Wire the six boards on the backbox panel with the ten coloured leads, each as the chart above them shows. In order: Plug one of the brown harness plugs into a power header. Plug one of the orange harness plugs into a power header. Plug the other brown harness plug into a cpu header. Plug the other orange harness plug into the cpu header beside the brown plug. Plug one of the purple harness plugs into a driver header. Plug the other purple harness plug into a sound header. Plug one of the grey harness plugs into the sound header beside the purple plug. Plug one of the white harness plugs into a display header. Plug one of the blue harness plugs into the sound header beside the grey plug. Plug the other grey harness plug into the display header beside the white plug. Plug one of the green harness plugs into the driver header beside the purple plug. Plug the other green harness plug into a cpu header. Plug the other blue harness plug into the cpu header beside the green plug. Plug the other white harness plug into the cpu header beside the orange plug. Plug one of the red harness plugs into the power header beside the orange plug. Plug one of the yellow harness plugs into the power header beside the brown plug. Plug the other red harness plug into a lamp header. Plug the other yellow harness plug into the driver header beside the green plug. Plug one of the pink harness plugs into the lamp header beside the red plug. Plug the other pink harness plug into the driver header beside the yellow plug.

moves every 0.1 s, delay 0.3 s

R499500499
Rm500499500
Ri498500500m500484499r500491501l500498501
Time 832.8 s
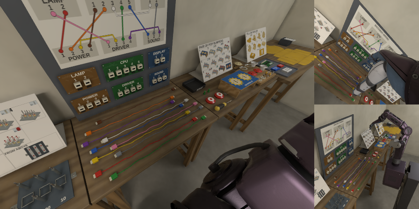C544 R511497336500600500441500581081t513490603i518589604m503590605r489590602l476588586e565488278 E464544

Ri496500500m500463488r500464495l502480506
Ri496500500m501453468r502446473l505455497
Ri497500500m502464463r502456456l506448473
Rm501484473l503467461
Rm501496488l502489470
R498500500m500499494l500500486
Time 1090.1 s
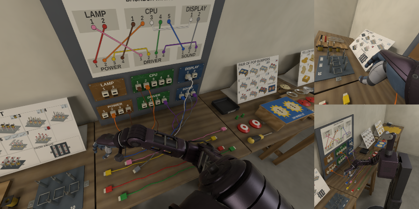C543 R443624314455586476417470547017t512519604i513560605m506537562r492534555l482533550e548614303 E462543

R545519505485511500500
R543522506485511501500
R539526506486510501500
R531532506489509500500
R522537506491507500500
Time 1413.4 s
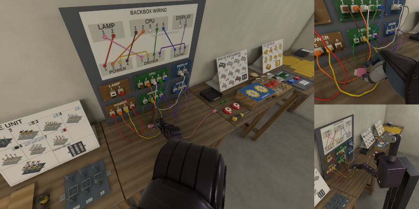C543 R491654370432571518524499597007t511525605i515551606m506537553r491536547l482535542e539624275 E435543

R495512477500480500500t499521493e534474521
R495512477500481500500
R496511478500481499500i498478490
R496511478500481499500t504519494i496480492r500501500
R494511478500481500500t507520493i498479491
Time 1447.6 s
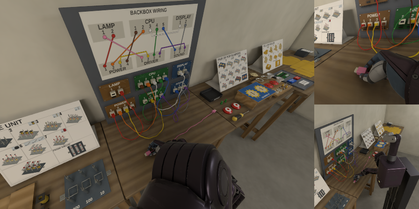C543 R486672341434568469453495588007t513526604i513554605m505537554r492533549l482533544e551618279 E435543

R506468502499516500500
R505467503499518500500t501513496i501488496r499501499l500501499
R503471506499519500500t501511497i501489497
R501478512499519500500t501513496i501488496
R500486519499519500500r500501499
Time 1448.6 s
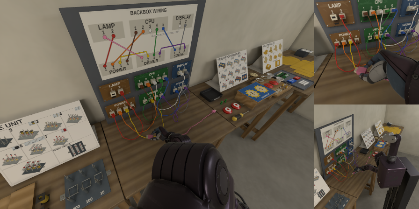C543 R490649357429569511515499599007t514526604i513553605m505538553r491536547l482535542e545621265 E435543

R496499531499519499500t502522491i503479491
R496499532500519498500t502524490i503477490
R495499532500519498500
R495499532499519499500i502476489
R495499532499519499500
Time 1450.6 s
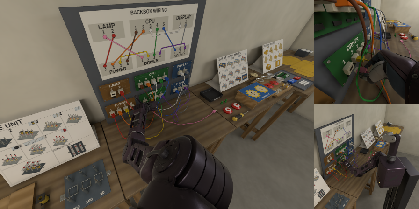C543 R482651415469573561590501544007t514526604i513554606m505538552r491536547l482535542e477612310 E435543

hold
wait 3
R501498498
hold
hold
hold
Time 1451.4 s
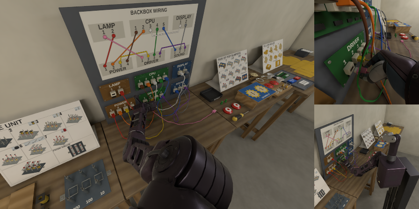C543 R482651415469573561590501545007t514526604i513553606m505538552r491536547l482535542e477612310 E435543

R499499501502503501500
R497498503503504501500
R497498503502503501500
R498499502
R498499502
R498499501
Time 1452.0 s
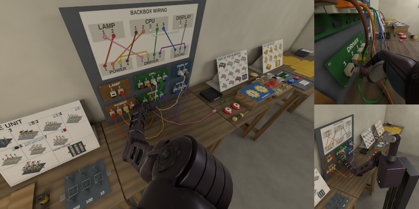C543 R481651416471571564591500541007t514526604i513553606m505538552r491536547l482535542e477611311 E435543

R499499501501500501500
R499499500501501501500
R499499500499501501500
R498498501497501501500t501513496m500500501
R498499501499501501500t501514496i502486496
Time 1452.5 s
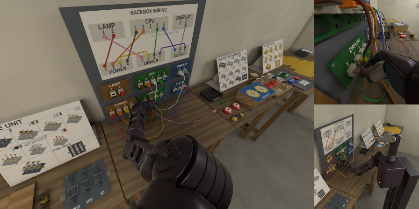C543 R481651417470570565591501540007t513526604i513553606m505538552r491536547l482535542e477610312 E435543

R498500501501501501500t502517495i503484494
Rt502519494i503481493
Rt503521492i504478491
Rt503523491i504476490
Rt504525489i505474488
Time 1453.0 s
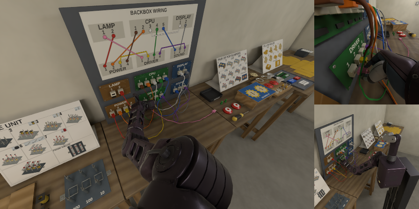C543 R480650418471571564592503538007t512527604i513554606m506538553r491536547l482535542e476609314 E435543

R499500500501500500500t504527488i504472487
R498500500503499499500t505528487i504471485
R498501500504498497500
R498500500501498495500t506528487i505470485
R498498501498499494500
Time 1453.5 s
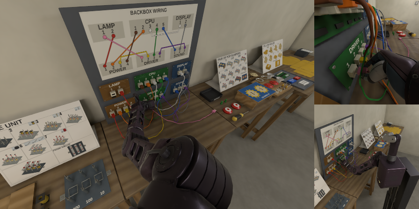C543 R480651418471570565592503538006t510528604i514554606m506538553r491536547l482535542e477609313 E435543

R497497502495500496500
R497497502494501500500
R498499501497501504500
R498501501501501506500
R498503500505500505500
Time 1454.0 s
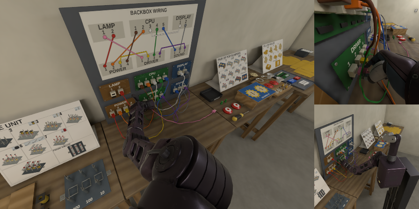C543 R480650418475574563592497539006t510527604i513553605m506538553r491536547l482535542e476608315 E435543

R497504500507500503500
R497502501504500500500
R497499502498500498500
R497498502
hold
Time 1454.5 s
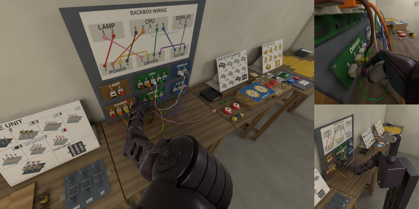C543 R480651418471569567592502538006t510528604i513553605m506538553r491536547l482535542e477609314 E435543

R497500501500499500500
hold
hold
R497498502495500499500t507531485i507469484
R497497503492501499500t507532484i507467483
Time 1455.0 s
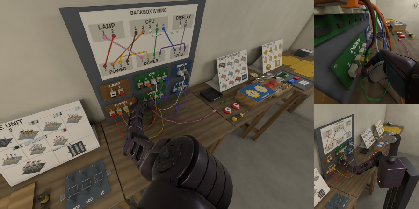C543 R480650419472571565592501538005t509528604i513553605m506538553r491536547l482535542e476608315 E435543

R497499503496501502500
R497502501503501505500
R497503500508500505500
R497504501510500502500
R496501501504500497500
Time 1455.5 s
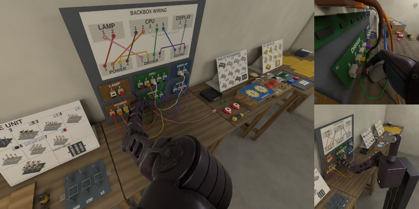C543 R480650419472574561593505537005t508528604i513554606m506538553r491536547l482535542e476606316 E435543

R495498502496501494500
R495496503491501495500
R495496503490500498500
R496499503496500503500
R497503502504500507500
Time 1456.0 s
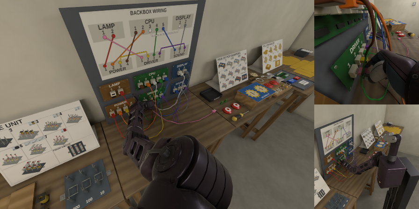C543 R479650419475572564594501535005t508529603i513554606m506538553r491536547l482535542e476606317 E435543

R496505501509500506500
R496505501510500503500
R495502502504500499500
R495499502496500497500
R495498502495499497500
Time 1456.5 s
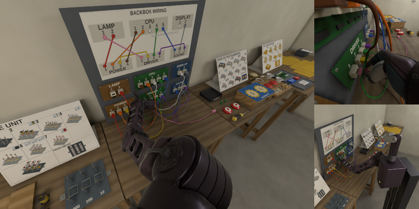C543 R479651419471570566594507535004t507529603i513554606m506538553r491536547l482535542e476607316 E435543

hold
hold
R495498502498500498500
R495497502495500497500
R494497502494499496500
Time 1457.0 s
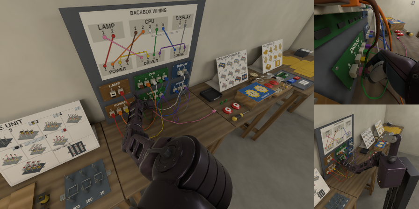C543 R479650419473572564594505534004t507529603i512555606m506538553r491536547l482535542e476606317 E435543

R494498502495499496500
R494500501501499500500
R495503500508499503500
R495505499511499505500
R494505500509499505500
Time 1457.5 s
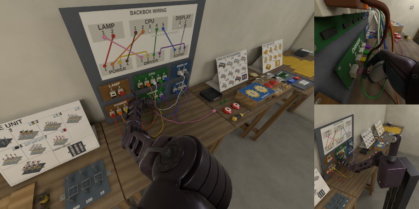C543 R479649419477577559594502534004t507530603i512555606m506538553r491536547l482535542e475604319 E435543

R494502501502500501500
R493499502495500497500
R493497503492499496500
R494497503492499497500
R494499502498499499500
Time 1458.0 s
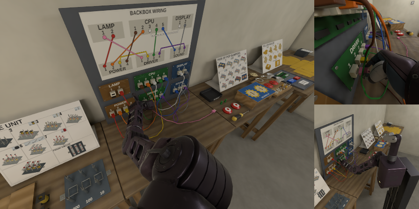C543 R478650419475572565594503534004t507530603i512555606m506538553r491536547l482535542e475606316 E435543

R494502501503499501500
R495502500504499502500
hold
hold
hold
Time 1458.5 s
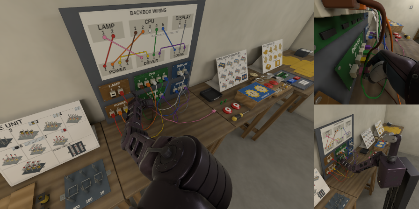C543 R479649419476575562594503534004t507530603i512555606m506538553r491536547l482535542e475605317 E435543

R496502500502499500500t509529487i507466483
R497503500503499501500
R498502499
R499501499501499500500
R500501499500500499500
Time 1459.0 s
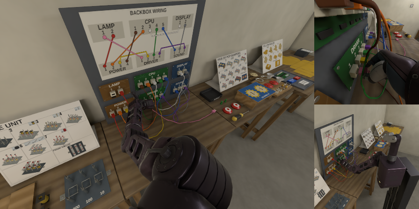C543 R479650419475573564594503534004t508530604i512555606m506538553r491536547l482535542e475607316 E435543

R500500499500501500500
R500501498502502501500
R499501498503502501500
R499500500499501500500
R499498501495501499500t507529486i506468484
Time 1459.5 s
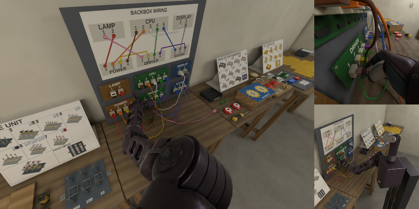C543 R480650418475571566594503533005t508529604i513554606m506538553r491536547l482535542e476607315 E435543

R499499501499502501500
R498501500504502504500
R498500501500501502500
R497498502493501499500
R497498502496501499500
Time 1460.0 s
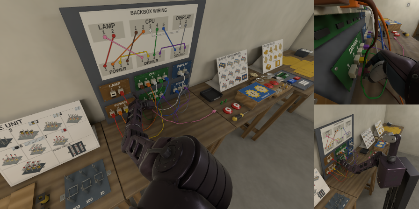C543 R480650418475570567595505530004t507529604i513554606m506538553r491536547l482535542e476607316 E435543

R498501502503501502500
R498502501505500502500
hold
hold
hold
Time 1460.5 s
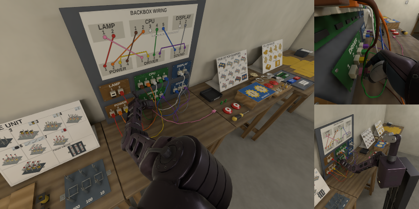C543 R479650419476571566596506528004t506530604i513554606m506538553r491536547l482535542e476606317 E435543

R498499500500499498500
R498499499500499496500
R498499498500498495500
R499499496501498496500
R499500496501498497500
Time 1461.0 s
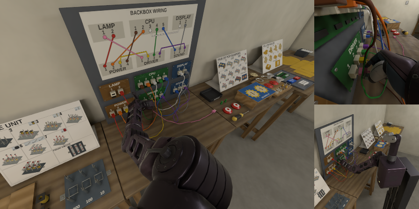C543 R479650418478572566596503529004t507529604i513554606m506538553r491536547l482535542e476606316 E435543

R499500497501499497500
R499500498503500499500t508522492i504474490
R500500499503500501500t507514496i502482494m500500499
R500499500499500500500
R499497501496500498500
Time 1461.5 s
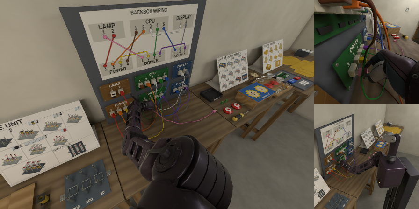C543 R479650417480571567595498531005t507529604i513554606m506538553r491536547l482535542e476608314 E435543

R499498501498500499500t505518494i503481493
R499500500502500501500t506521493i504478492m500500501
R499501500503500501500t507523491i505475490
Rt507526490i504473488
Rt508528488i504470486
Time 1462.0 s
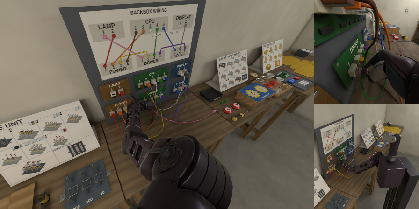C543 R479650418480572567595498531006t508528604i513554606m506538552r491536547l482535542e476607315 E435543

Rt508531486i506468484
hold
Rt508529487i505469485
R500499498500498500500t509528488i505470486
R502499497499497500500t509527489i505472487
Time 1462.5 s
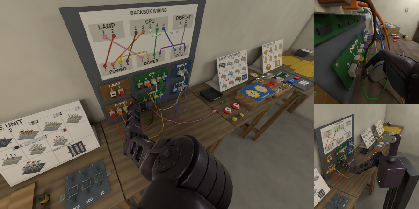C543 R479650418480571568595498531005t507528604i514553606m506538553r491536547l482535542e476608315 E435543

R503499496499497500500t508526489i504473487
R505499496500497500500t507520493i504479492
R504499496500498500500t505513496i502486495m500500499
R503499496
Ri494487496
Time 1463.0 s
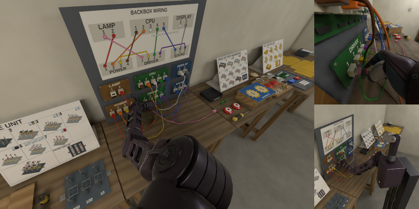C543 R481650416477572566594498535004t508528604i520552606m506538553r491536547l482535542e476609312 E435543

hold
hold
hold
Rt501514496i503485495m500500501
hold
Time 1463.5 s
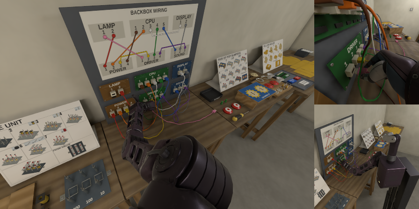C543 R481650416477572566593498535007t510526605i513554607m506538552r491536547l482535542e476610311 E435543

Rt500513496
hold
hold
hold
R501499498t503513497i501487496
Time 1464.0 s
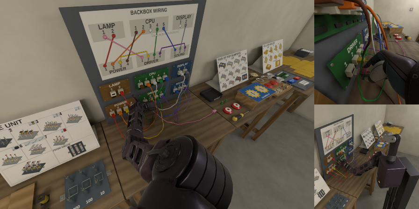C543 R481650416477572566593498535007t507526605i514552606m506538553r491536547l482535542e476610311 E435543

R501499498500500501500t503512497i501489496
R501499498500501502500t503511498i500490497l500500501
R500499498500501502500m500500501r500500501
Rt504511497
Ri501490497m500500502r500499501l501500501
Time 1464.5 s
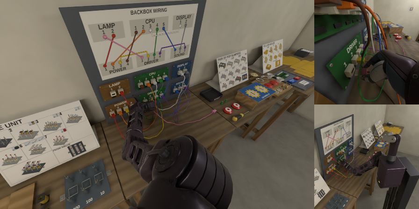C543 R481650416476571566594500535007t506526605i514553606m506538553r491536547l482535543e476610311 E435543

Rt503510497
Rt503510498r500499501
Ri501491497l500499501
Rm500499501
hold
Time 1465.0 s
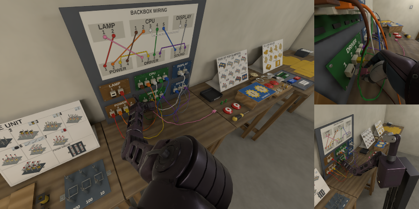C543 R481650415476571566594500535007t507526605i513553606m506538555r491535549l482535544e476610311 E435543

hold
R500499500499504504500t503514496i502487496
R499499500498508508500t503516495i503485495m500501499r500501499l500501499
R499499501498510509500t502516495m500501498
R499498501498509508500r500501498
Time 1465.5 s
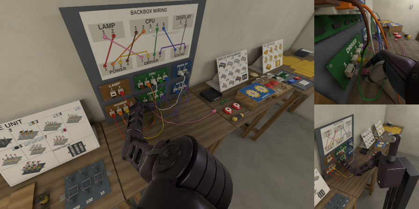C543 R481650416475571566595502533007t508526605i513553606m506537556r492535549l482534545e476609312 E435543

R499498500498505505500m500500498l500501499
R500499499499502502500
hold
hold
hold
